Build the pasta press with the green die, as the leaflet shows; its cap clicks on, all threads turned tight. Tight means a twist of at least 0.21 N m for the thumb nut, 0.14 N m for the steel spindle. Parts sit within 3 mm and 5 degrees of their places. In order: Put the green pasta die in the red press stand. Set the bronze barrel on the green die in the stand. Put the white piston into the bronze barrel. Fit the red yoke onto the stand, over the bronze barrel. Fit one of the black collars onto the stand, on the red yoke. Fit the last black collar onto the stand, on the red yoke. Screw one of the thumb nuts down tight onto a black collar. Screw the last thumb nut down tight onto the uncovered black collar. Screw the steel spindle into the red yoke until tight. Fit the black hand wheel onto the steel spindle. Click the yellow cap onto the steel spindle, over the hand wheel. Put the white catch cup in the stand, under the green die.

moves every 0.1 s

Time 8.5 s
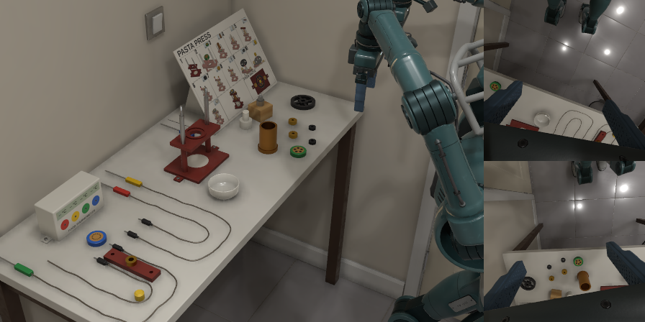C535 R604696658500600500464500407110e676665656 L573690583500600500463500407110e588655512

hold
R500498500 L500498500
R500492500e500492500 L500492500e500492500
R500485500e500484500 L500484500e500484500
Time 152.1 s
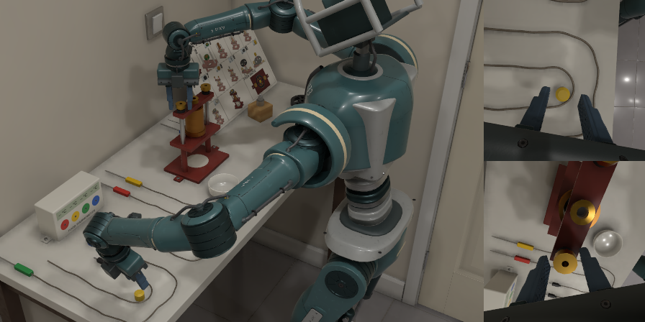C535 R459736651499600498600501499041e531675673 L441780525523594525575500434040e487698476

R501488501
R502478503500498500500
R509478513500491500500
R517485524500483500500
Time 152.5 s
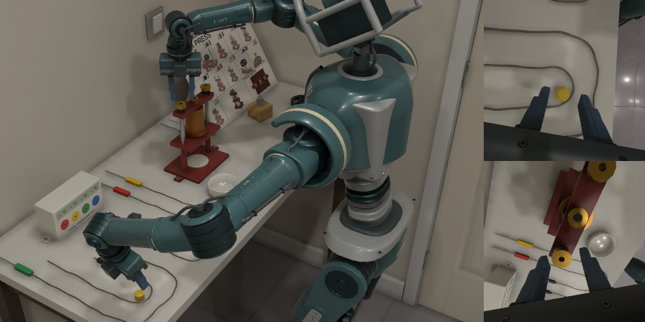C535 R462729654499600498600501507041e533672675 L441780525523594525575500434040e487698476

R524494535500477499500
R528498541500473499500
R530500543500472499500
R531501544500472500500
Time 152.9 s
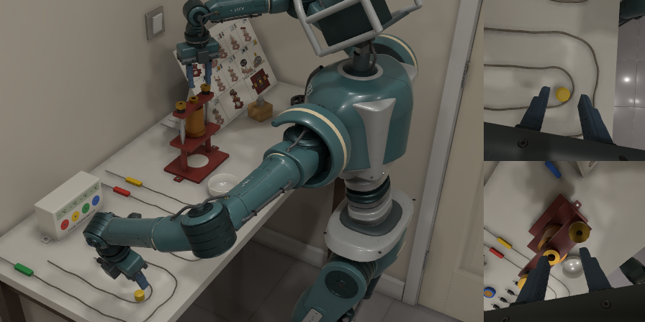C535 R473728671500600498590501544041e544671688 L441780525523594525575500434040e487698476

R531503543500472500500
R530506544500471499500e533504525
R529511542500471499500
R528517541500471499500
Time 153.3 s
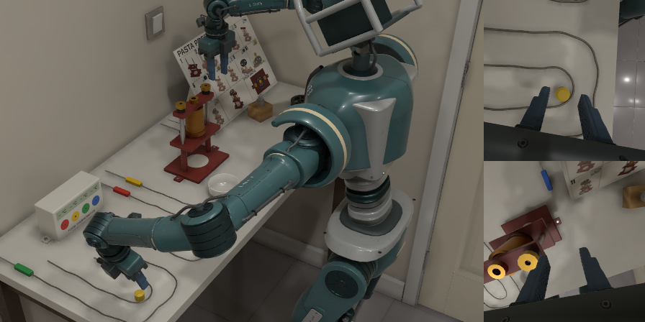C535 R486731689500600499564501577041e558674699 L441780525523594525575500434040e487698476

R527523539500471499500
R526526538500471500500
R526527537500471500500
R526528537500471500500
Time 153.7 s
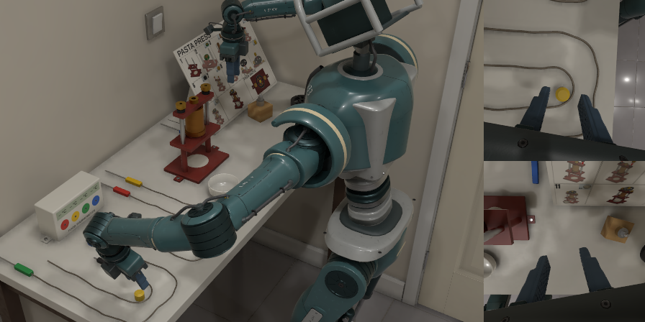C535 R496741703500600499532501595041e570681706 L441780525523594525575500434040e487698476

R526528537500471499500
R525528536500472500500
R525528537500472500500
R525528537500472500500e520512505
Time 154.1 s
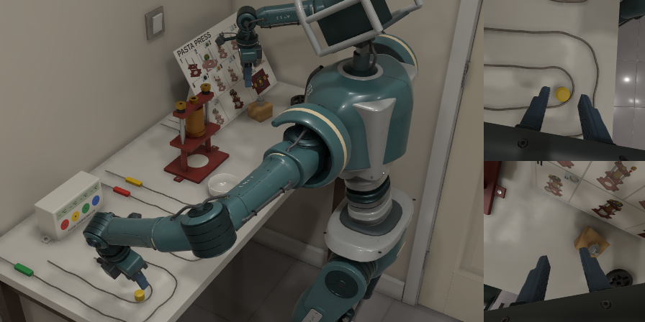C535 R509754721500600500486500599041e580687710 L441780525523594525575500434040e487698476

R524526535500473500500e516510504
R522524531500475500500e513510503
R517519524500480500500e509509502
R512513517500486500500e506506501
